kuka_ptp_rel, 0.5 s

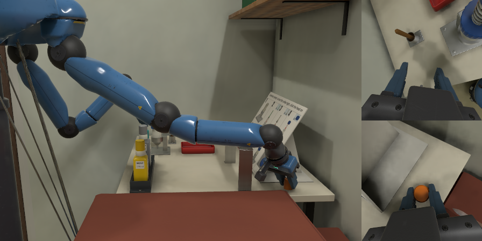R joints 52 52 36 30 -67 -60, 597 -703 26, 58 1 -81, 2 -100 0, 29. L joints -20 19 114 0 -103 -58, 568 37 118, 47 -17 -87, -87 -25 -42, 56. Torso joints 569. Base. Camera -353 -1228 466, 65 73 -22, 74 -67 -1

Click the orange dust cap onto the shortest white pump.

R: PTP_REL {A1 -0.01, A2 -0.59, A3 8.94, A4 -1.37, A5 -7.30, A6 4.34}
R: GRIP(25.0)
L: PTP_REL {A1 -0.04, A2 0.05, A3 -0.10, A4 -0.03, A5 0.02, A6 0.02}
